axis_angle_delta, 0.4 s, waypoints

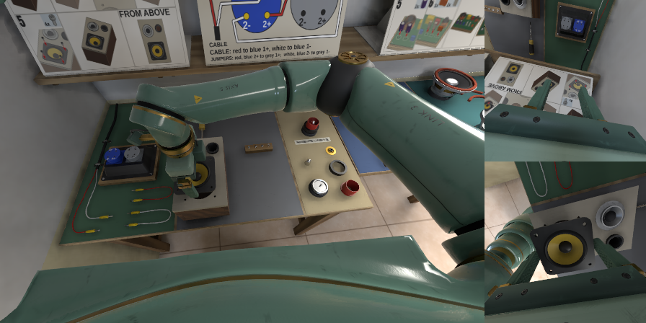R 345 100 185, 0 -1 -100, 100 3 0, 104. L 578 422 473, 23 -11 -97, 3 99 -11, 53. Base. Head -5 59. Camera 126 -5 596, 51 -4 -86, -9 -100 0

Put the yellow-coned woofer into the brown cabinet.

right position: 0.1 0.0 -0.6; rotation: 0.78 -0.62 0.05 0.2; gripper: 9.4
left position: -0.1 0.0 0.1; rotation: 0.59 0.35 -0.73 0.1
base: 0.0 0.1 0.0
head: 0.7 -0.2
